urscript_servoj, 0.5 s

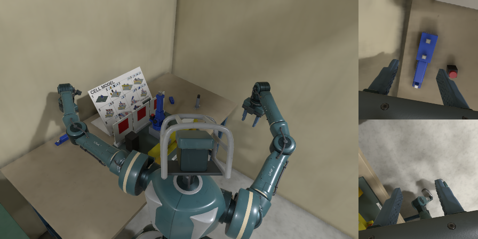R joints 114 16 -95 47 -74 107 55, 580 -159 269, 0 0 -100, -39 -92 0, 55. L joints 127 83 -118 38 -99 91 -62, 297 795 131, 4 15 -99, -27 -95 -15, 64. Torso joints 292. Base. Camera -418 -82 1029, 72 22 -65, 37 -93 9
servoj([1.9852, 0.2825, -1.6656, 0.8274, -1.2892, 1.8592, 0.9675]) # right
rq_move(128) # right
servoj([2.2183, 1.4471, -2.0649, 0.6598, -1.7212, 1.5864, -1.0907]) # left
rq_move(107) # left
set_torso([0.292])
set_base([0.000, 0.000, 0.0000])

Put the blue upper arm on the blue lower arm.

servoj([2.0844, 1.4902, -2.0905, 0.7033, -1.6167, 1.4556, -1.0570]) # left
set_base([0.000, 0.000, -0.0004])
